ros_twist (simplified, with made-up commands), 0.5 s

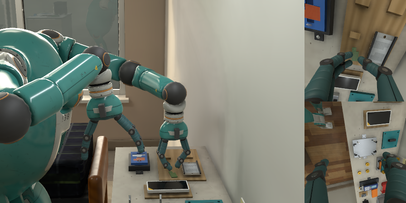R 319 -297 986, 16 -4 -99, 99 -1 16, 126, tips 0 -75 146, 12 74 147, -12 74 147. L 492 -73 844, 0 1 -100, 98 20 0, 11, tips 0 15 145, 12 -14 147, -12 -14 147. Camera 405 -1263 1391, 2 96 -27, 100 -1 1

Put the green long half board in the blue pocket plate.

right_twist: {linear: {x: 0.000, y: 0.000, z: 0.000}, angular: {x: 0.00, y: 0.00, z: 0.00}}
right_gripper: {position: 0.126}
right_thumb: {thumb_x: 0.000, thumb_y: 0.000, thumb_z: 0.000}
right_index: {index_x: 0.000, index_y: 0.000, index_z: 0.000}
right_middle: {middle_x: 0.000, middle_y: 0.000, middle_z: 0.000}
left_twist: {linear: {x: -0.004, y: 0.000, z: -0.038}, angular: {x: 0.00, y: -0.02, z: -0.02}}
left_gripper: {position: 0.011}
left_thumb: {thumb_x: 0.000, thumb_y: 0.000, thumb_z: 0.000}
left_index: {index_x: 0.000, index_y: 0.000, index_z: 0.000}
left_middle: {middle_x: 0.000, middle_y: 0.000, middle_z: 0.000}
